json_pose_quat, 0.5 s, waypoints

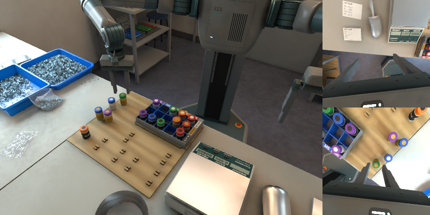R 498 -376 91, 0 0 -100, 33 -94 0, 46. L 608 309 237, 0 0 -100, 0 -100 0, 128. Base. Camera 1166 76 689, -69 -27 -67, -36 93 0
{"right": {"position": [0.498, -0.376, 0.091], "rotation": [0.000, -0.986, -0.167, -0.001], "gripper": 0.046}, "left": {"position": [0.608, 0.309, 0.237], "rotation": [0.000, 1.000, 0.000, -0.001], "gripper": 0.128}, "base": [0.000, 0.000, 0.000]}

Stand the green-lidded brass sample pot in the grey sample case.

{"right": {"position": [0.499, -0.375, 0.063]}}
